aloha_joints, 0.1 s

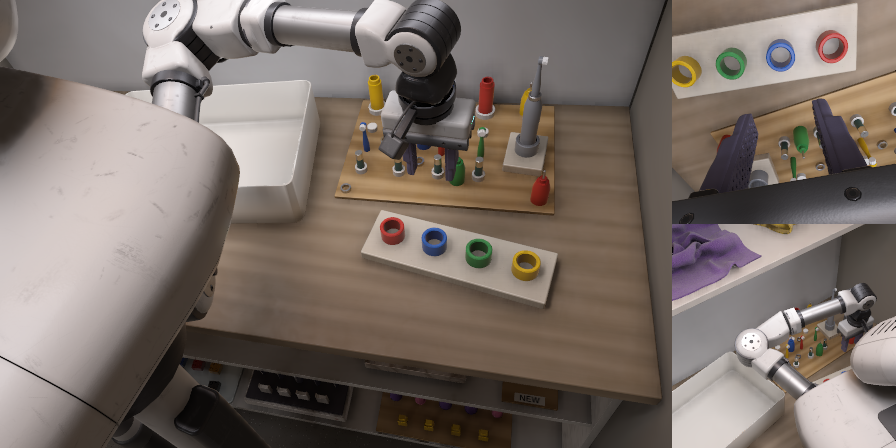R joints -30 101 74 124 75 97 80, 565 -212 217, 7 0 -100, -6 100 0, 45. Torso joints 628. Base. Camera 52 -391 800, 51 36 -78, 40 -90 -16
[-0.521, 1.770, 1.291, 2.172, 1.314, 1.694, 1.391, 0.40, 0.628, 0.000, 0.000, 0.000]

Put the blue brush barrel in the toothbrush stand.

[-0.548, 1.754, 1.339, 2.066, 1.399, 1.690, 1.512, 0.40, 0.628, 0.000, 0.000, 0.000]
